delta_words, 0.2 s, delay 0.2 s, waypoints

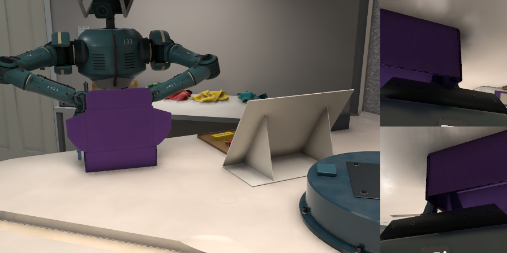R -371 510 1455, 11 84 -53, 97 1 23, 26. L -142 521 1514, 15 86 -49, 97 -2 26, 9. Base. Camera 542, 0 27 96, 100 1 0

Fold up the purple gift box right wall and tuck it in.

R right 2 down 22 tipleft 1 close 1 L right 4 down 10 tipnear 1 ccw 1 tipright 2 close 9 B500500500
